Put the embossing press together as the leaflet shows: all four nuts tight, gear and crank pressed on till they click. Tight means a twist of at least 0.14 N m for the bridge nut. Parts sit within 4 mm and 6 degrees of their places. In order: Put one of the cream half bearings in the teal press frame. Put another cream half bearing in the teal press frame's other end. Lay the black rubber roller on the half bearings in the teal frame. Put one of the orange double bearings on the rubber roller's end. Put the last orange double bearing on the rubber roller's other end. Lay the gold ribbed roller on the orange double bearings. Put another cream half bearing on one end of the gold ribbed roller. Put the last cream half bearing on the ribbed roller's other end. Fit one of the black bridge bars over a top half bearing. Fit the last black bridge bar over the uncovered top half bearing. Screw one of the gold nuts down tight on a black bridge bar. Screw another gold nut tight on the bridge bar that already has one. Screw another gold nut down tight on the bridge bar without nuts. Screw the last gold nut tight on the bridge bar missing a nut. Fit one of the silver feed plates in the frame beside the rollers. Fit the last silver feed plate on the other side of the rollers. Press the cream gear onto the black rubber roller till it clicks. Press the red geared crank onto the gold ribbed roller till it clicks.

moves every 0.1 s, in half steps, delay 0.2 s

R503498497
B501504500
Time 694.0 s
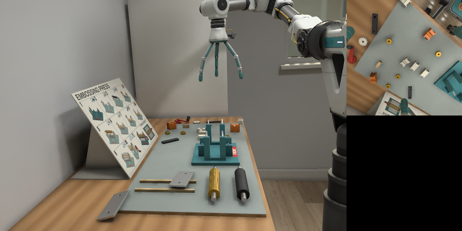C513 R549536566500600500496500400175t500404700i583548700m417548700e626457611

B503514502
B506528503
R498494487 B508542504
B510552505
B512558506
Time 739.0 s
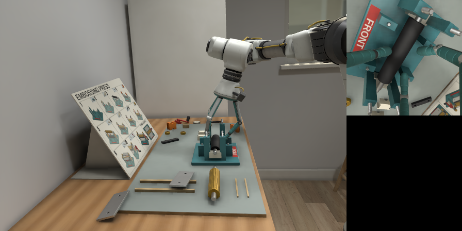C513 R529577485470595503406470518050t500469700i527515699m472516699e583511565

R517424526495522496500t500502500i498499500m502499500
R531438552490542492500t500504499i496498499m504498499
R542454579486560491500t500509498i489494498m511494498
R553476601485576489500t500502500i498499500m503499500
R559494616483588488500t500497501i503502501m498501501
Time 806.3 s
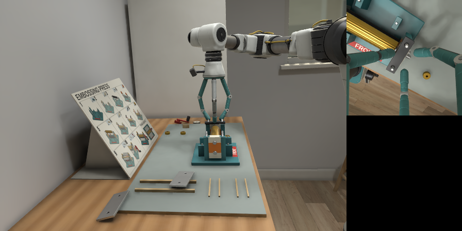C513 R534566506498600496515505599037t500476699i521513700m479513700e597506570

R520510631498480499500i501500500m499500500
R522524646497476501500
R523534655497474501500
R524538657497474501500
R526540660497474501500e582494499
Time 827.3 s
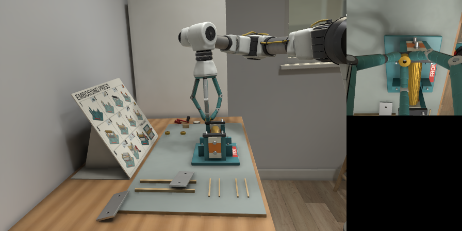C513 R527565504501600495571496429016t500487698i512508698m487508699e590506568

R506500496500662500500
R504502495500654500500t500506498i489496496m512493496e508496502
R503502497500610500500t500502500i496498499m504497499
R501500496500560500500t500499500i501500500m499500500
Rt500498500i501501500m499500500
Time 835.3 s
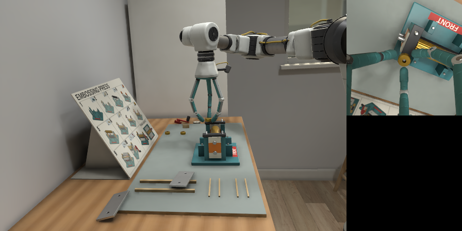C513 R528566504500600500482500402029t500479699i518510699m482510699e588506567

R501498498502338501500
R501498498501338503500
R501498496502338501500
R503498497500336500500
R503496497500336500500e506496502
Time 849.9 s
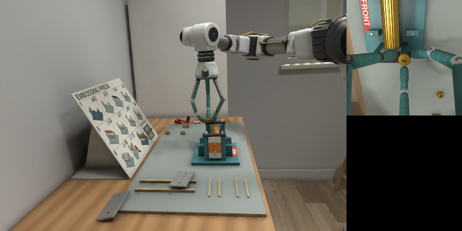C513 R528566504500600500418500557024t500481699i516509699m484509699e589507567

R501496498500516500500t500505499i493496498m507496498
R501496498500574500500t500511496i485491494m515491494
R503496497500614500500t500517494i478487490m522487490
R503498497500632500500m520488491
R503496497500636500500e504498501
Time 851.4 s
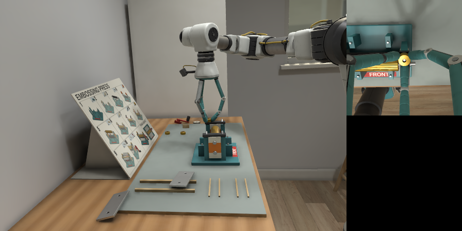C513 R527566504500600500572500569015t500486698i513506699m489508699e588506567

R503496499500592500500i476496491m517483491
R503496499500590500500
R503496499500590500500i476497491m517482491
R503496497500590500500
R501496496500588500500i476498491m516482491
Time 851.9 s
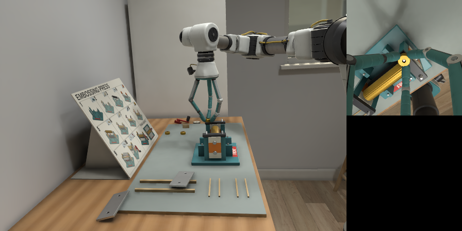C513 R527566504500600500600500510015t500486698i513504698m490509699e588506567

R501496496500588500500
R501496496500588500500i475499491m516480491
R503496497500590500500
R501496496500590500500t500513496i474500491e506494502
R501496498500590500500
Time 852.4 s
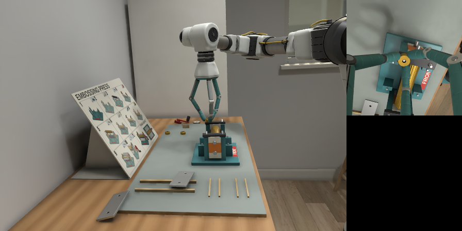C513 R528566504500600500587500451015t500486698i513504698m489509699e588506567

R501496498500590500500i474501491m515479491
R501496496500590500500
R501496496500590500500i473502491m515477491
R501496498500590500500i482490492m514477490
R506498500500584500500t500516494i498483497m517485491
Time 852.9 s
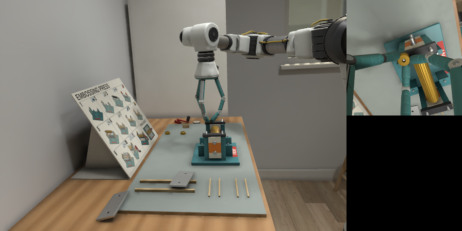C513 R527566503500600499543500410015t500485698i499514695m491509698e588506567

R509496497500562500500t500512497i506490502m514504497
Rt500508498i510495504m509508500
Rt500505499i512498505m505510501
Rt500503500i514499506m503510502
Rt500502500i515500506m501511502
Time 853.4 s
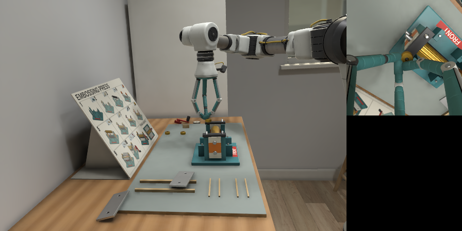C513 R527565504499600500499500400009t500488698i491504692m493492695e588506567

Rt500501500i515500506m500511503
Ri514503506
Rt500498500i517504507m497512503
Rt500493501i523508507m490512503
Rt500489500i526510507m489512501
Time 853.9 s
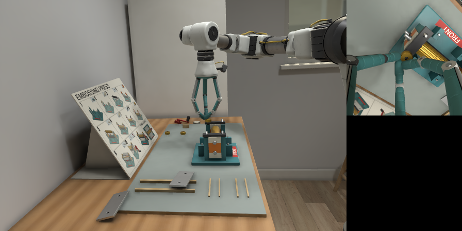C513 R527565504499600500498500400009t500487699i494504693m490496697e588506567

Rt500491500i526510506m492509500
Ri526510507m496506500
Ri526510507
Ri527511507
Ri528511508
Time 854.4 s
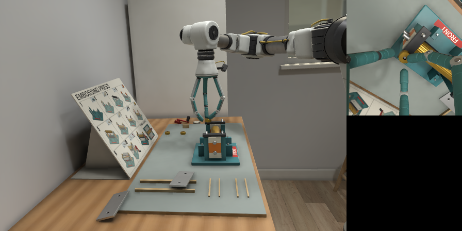C513 R527564504499600500498500400028t500475699i509507694m479512699e588506567

Ri519508505
Ri496499500
Ri493498499
Ri491497499
Ri492497499
Ri494497499
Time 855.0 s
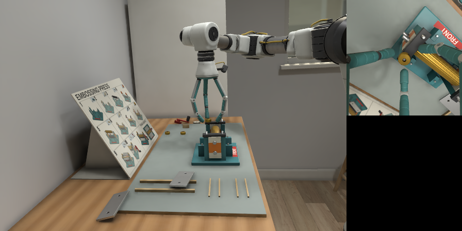C513 R527565504500600500498500400043t500475699i529516701m479512699e588506567

R503498499500492500500i495498499
R503498499500456500500i497499500
R503498497500412500500i501500500
R501498496502380501500e502498501
R501498496502364501500t500502500i498498500m502499500
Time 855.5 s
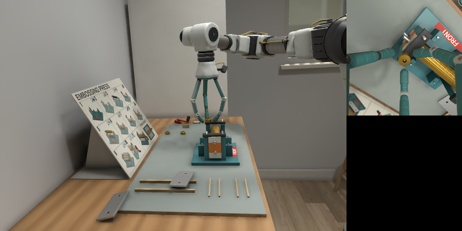C513 R527566504500600500505500400036t500475699i519512699m479512699e589506567

R501498498502358501500t500508500i496498500m507496500
R503498499500362500500t500510500i496498500m509495500
R503498499500398500500t500505500i496498500m504498500
R503498499500446500500t500503500i496498500m503498500
R503498497500502500500i496498500m501500500
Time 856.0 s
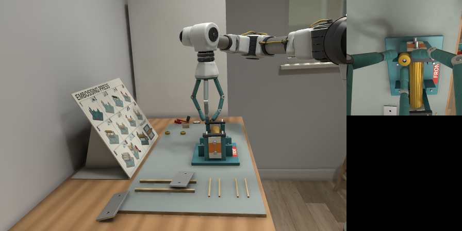C513 R527566504500600500580500440024t500482699i517510699m484509699e588506567

R503498497500544500500t500506498i495497498m507496497
R503498497500570500500t500508497i492495497m511494496
R501498498500582500500t500510496i489495495m513492495e506494502
R501496496500586500500t500511497i485496495m514490495
R503496497500588500500t500512496i484498495m515487494
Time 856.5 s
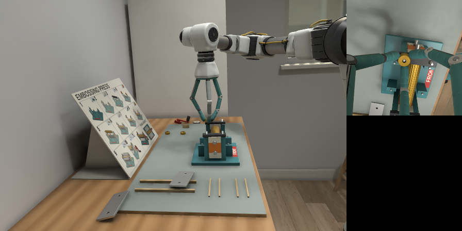C513 R528566504500600500583500443018t500485699i515506699m487508699e588506567

R503496497500588500500t500510497i484500495m512486494
R503496497500588500500t500511496i482501495m511484494
R503496497500588500500t500513496i480502494m512480493
R501496496500582500500t500515495i477504493m513477491
R501496496500560500500t500516494i475505492m513475490
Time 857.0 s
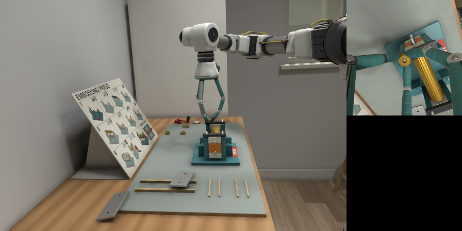C513 R527566504500600500537500407016t500487698i514501698m491512699e588506567

Ri478508494m512473491
Rt500515495i482501494m510472491
hold
hold
hold
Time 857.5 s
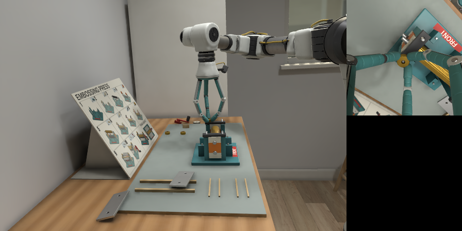C513 R528566504500600500500500400014t500486698i510506697m492512699e588506567

R496498499499502502500t500512496i488499496m512485494
Rt500504499i496500499m503493498
Rt500499500i500501500m499500500
Ri500501500m497500500
R498498499502500501500t500498500i500502500m497500500
Rt500498500i500502500m497500500
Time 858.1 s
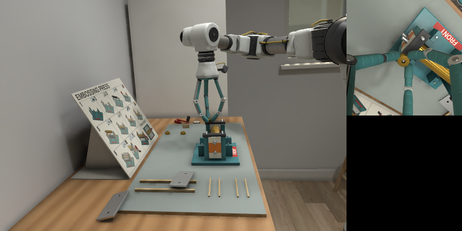C513 R528566504500600499499499400017t500484699i513506698m492514699e589506567

Rt500494500i503504500m493502500
Rt500493500i507506500m491501500
Ri508506501m491499501
Rt500497501i505503501
R503496497i501500501
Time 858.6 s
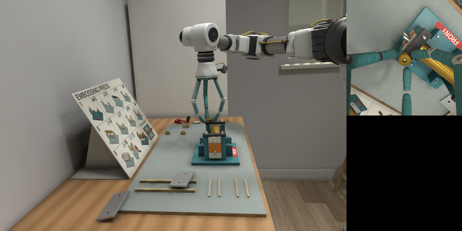C513 R527566504500600500498500400032t500477699i519511698m483515699e588506567

Ri501500501m499499500
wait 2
R503490499
R501482503500496500500
R496470511500484500500
R489464526500468500500t500501500i499499500m500499500
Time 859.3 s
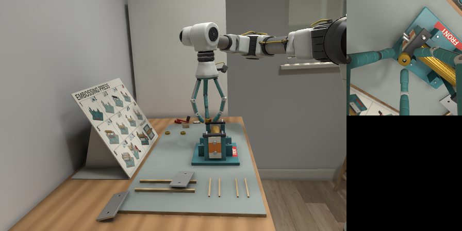C513 R528565504500600500499500400037t500475700i522513700m479513700e588506567

R481472546500446500500m501499500
R473486565500424500500
R466510579500408500500
R463530587502400501500
R462544591502396501500
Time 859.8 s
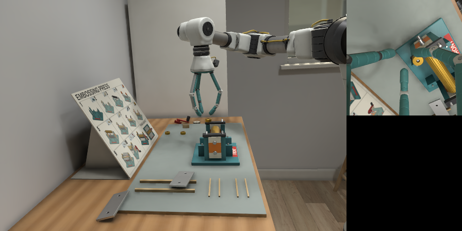C513 R524561512500600499530499405035t500476700i521512700m480512699e590505568

R462550591501394503500e529500509
R462552591501392503500e520502504
R461552593501392503500
R463554593502392501500
R462554591502394501500
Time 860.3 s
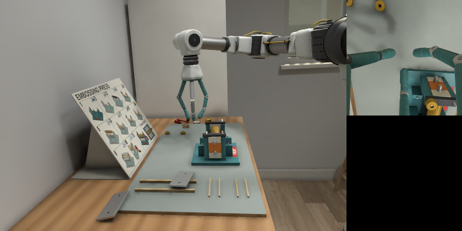C513 R516570530500600499585499447034t500476700i521512700m480512699e595506569

R464550585501400503500
R470542574501410503500
R477532558501430503500
R485522539502450501500
R491512520
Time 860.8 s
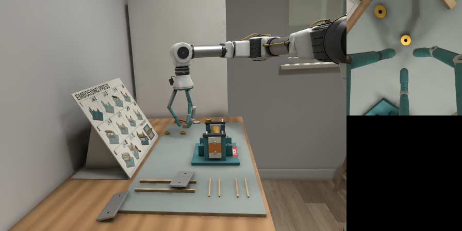C513 R508581547500600499599500513034t500476700i521512700m480512699e595508569

hold
hold
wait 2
R501500498
R500506500
R498514499
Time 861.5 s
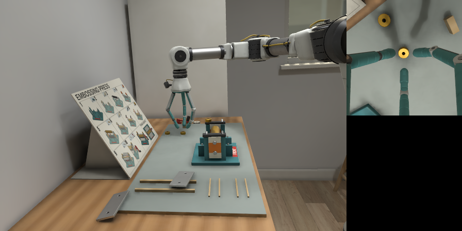C513 R507583551500600500596500529034t500476700i521512700m480512699e594509569

R498522499
R499526497
R501528496
R501522496
R501516496
